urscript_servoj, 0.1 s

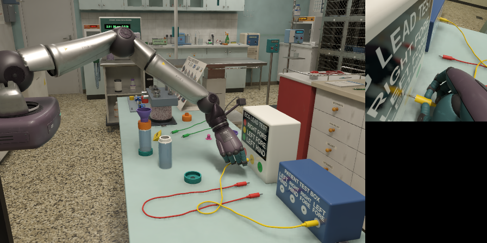R joints -29 79 -42 63 7 34 120, 738 -6 30, 43 10 -90, -3 -99 -12, 1, tips 17 34 106, 19 56 108, 7 45 63, -10 43 56, -22 41 51. Torso joints 762. Base. Camera 345 -882 486, 20 93 -31, 98 -21 0
servoj([-0.5125, 1.3832, -0.7296, 1.0944, 0.1149, 0.5977, 2.0860])
rq_move(252)
set_thumb([0.017, 0.034, 0.106])
set_index([0.019, 0.056, 0.108])
set_middle([0.007, 0.045, 0.063])
set_ring([-0.010, 0.043, 0.056])
set_little([-0.022, 0.041, 0.051])
set_torso([0.762])
set_base([0.000, 0.000, 0.0000])

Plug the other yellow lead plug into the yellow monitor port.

servoj([-0.4960, 1.3978, -0.7301, 1.0425, 0.1139, 0.6271, 2.0845])
rq_move(255)
set_thumb([0.022, 0.058, 0.091])
set_index([0.024, 0.035, 0.092])
set_middle([0.007, 0.045, 0.064])
set_ring([-0.010, 0.043, 0.057])
set_little([-0.021, 0.041, 0.051])
set_base([0.000, 0.000, 0.0001])
